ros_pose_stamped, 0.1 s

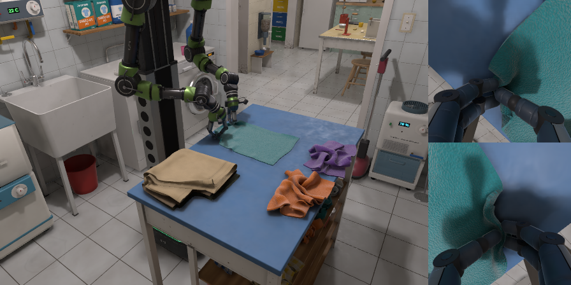R 322 -53 877, -1 -1 -100, -65 -76 1, 0, tips 0 -6 141, 12 10 144, -12 10 144. L 310 109 875, -2 2 -100, 71 -70 -3, 0, tips 0 3 139, 12 -9 143, -12 -5 142. Base. Camera 1110 -1167 1638, -51 70 -51, 82 57 -3
right_pose: {position: {x: 0.3221, y: -0.0531, z: 0.8768}, orientation: {x: 0.938, y: -0.346, z: -0.002, w: 0.005}}
right_gripper: {position: 0.0000}
right_thumb: {thumb_x: 0.0000, thumb_y: -0.0062, thumb_z: 0.1408}
right_index: {index_x: 0.0115, index_y: 0.0099, index_z: 0.1442}
right_middle: {middle_x: -0.0115, middle_y: 0.0101, middle_z: 0.1438}
left_pose: {position: {x: 0.3101, y: 0.1091, z: 0.8747}, orientation: {x: -0.923, y: -0.386, z: 0.003, w: 0.012}}
left_gripper: {position: 0.0000}
left_thumb: {thumb_x: 0.0000, thumb_y: 0.0027, thumb_z: 0.1392}
left_index: {index_x: 0.0115, index_y: -0.0094, index_z: 0.1433}
left_middle: {middle_x: -0.0115, middle_y: -0.0050, middle_z: 0.1419}
base: {forward: 0.0000, left: 0.0000, turn_left: 0.000}

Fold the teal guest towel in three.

right_pose: {position: {x: 0.3223, y: -0.0529, z: 0.8736}, orientation: {x: 0.938, y: -0.346, z: -0.003, w: 0.005}}
right_thumb: {thumb_x: 0.0000, thumb_y: 0.0144, thumb_z: 0.1288}
right_index: {index_x: 0.0115, index_y: -0.0091, index_z: 0.1352}
right_middle: {middle_x: -0.0115, middle_y: -0.0091, middle_z: 0.1348}
left_pose: {position: {x: 0.3108, y: 0.1085, z: 0.8719}, orientation: {x: -0.923, y: -0.385, z: 0.004, w: 0.011}}
left_thumb: {thumb_x: 0.0000, thumb_y: -0.0166, thumb_z: 0.1278}
left_index: {index_x: 0.0115, index_y: 0.0114, index_z: 0.1349}
left_middle: {middle_x: -0.0115, middle_y: 0.0101, middle_z: 0.1354}
base: {forward: 0.0000, left: 0.0001, turn_left: 0.000}
